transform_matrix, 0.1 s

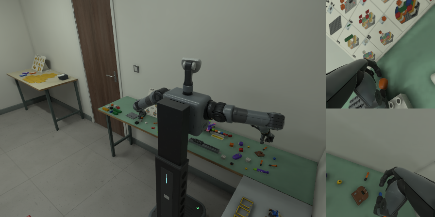R 498 -458 923, -1 0 -100, 91 -42 -1, 13, tips 17 26 107, 26 67 109, 6 44 75, -13 41 67. L 385 750 781, -3 21 -98, -99 -15 0, 21, tips 18 -20 108, 26 -71 108, 6 -44 75, -13 -40 67. Base. Camera -989 -594 1889, 71 54 -46, 60 -80 0
right matrix: 0.425 0.905 -0.010 0.498 0.905 -0.425 0.005 -0.458 0.000 -0.011 -1.000 0.923; gripper: 0.013; thumb: 0.017 0.026 0.107; index: 0.026 0.067 0.109; middle: 0.006 0.044 0.075; ring: -0.013 0.041 0.067
left matrix: 0.148 -0.988 -0.034 0.385 -0.966 -0.152 0.210 0.750 -0.212 0.002 -0.977 0.781; gripper: 0.021; thumb: 0.018 -0.020 0.108; index: 0.026 -0.071 0.108; middle: 0.006 -0.044 0.075; ring: -0.013 -0.040 0.067
base: 0.000 0.000 0.000

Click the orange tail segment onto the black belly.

right matrix: 0.425 0.905 -0.010 0.497 0.905 -0.425 0.005 -0.458 0.000 -0.011 -1.000 0.923; thumb: 0.017 0.025 0.108
left matrix: 0.146 -0.989 -0.037 0.384 -0.966 -0.151 0.209 0.749 -0.212 0.005 -0.977 0.774; index: 0.026 -0.072 0.109; ring: -0.013 -0.040 0.066
